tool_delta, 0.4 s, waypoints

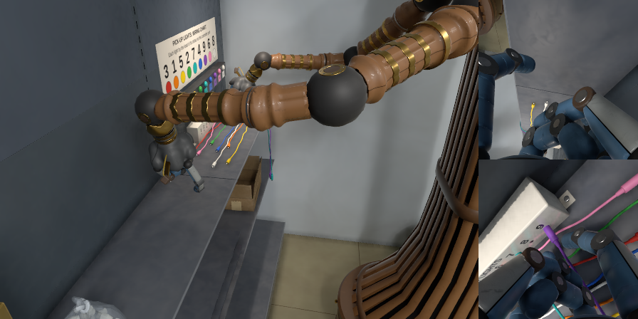R -80 606 1639, -59 79 14, 77 61 -18, 0, tips 0 27 138, 20 0 179, 0 -22 92, -20 0 179. L -188 537 886, 9 92 39, -70 34 -63, 0, tips 0 -27 137, 54 0 179, 0 22 87, -55 0 179. Base. Camera 1641, -2 48 88, 100 5 0

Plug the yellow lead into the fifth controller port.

R464509435503508505500t500501498i500500500m500500502r500500500 L483453528497498492500t500499498i500500500m500500503r500500500 B500500500
